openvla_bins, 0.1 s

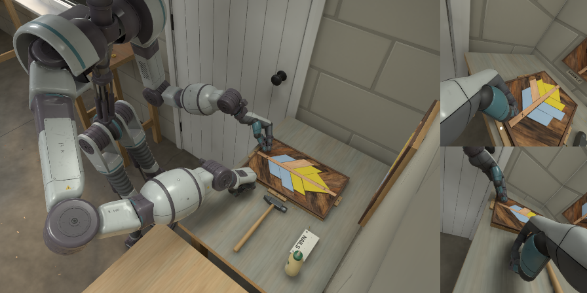R 89 174 1252, 7 65 76, 86 -42 29, 0, tips 24 49 133, 28 64 135, 8 55 81. L 197 4 1375, 22 97 -10, -85 14 -50, 0, tips 21 -50 153, 25 -67 155, 9 -54 91. Base. Camera 1897, 3 -69 -73

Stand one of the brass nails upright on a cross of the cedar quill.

128 125 125 128 128 128 1 128 128 128 128 128 128 128 128 128 128 128 128 128 128 128 0 128 128 128 128 128 128 128 128 128 128 128 128
